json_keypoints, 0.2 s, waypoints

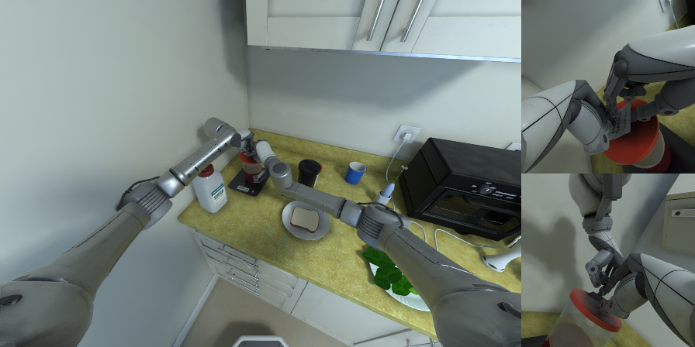R 814 34 192, 72 32 -61, 56 25 79, 7, tips 16 34 134, 17 66 135, 7 47 80, -11 43 71. L 850 54 178, 20 -16 -97, -76 60 -26, 0, tips 22 -47 87, 19 -51 134, 6 -47 81, -11 -43 72. Base. Head 0 41. Camera 142 0 656, 75 0 -66, 0 -100 0
{"right": {"points": [727.9, -4.7, 265.8, 807.0, 30.5, 181.6, 821.9, 37.1, 202.6], "thumb": [15.8, 33.6, 134.1], "index": [17.1, 65.5, 135.4], "middle": [6.9, 47.1, 79.8], "ring": [-10.8, 43.3, 71.2]}, "left": {"points": [825.8, 72.8, 294.2, 842.5, 60.1, 175.6, 857.7, 48.1, 180.7], "thumb": [22.5, -47.5, 86.7], "index": [19.1, -51.1, 134.4], "middle": [6.3, -47.3, 80.7], "ring": [-10.7, -43.0, 71.8]}, "base": [0.0, 0.0, 0.000], "head": [0.001, 0.721]}

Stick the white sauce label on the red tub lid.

{"right": {"points": [728.0, -4.7, 265.8, 806.8, 30.4, 181.4, 822.1, 37.2, 202.8], "thumb": [15.8, 32.6, 134.1], "index": [17.0, 65.5, 135.3], "middle": [6.9, 47.1, 79.9], "ring": [-10.8, 43.8, 70.9]}, "left": {"points": [825.3, 72.9, 288.0, 842.1, 60.2, 169.5, 857.3, 48.2, 174.6], "thumb": [22.9, -48.0, 86.3], "index": [19.1, -51.2, 134.6], "middle": [6.3, -46.7, 80.9], "ring": [-10.9, -42.7, 71.4]}}
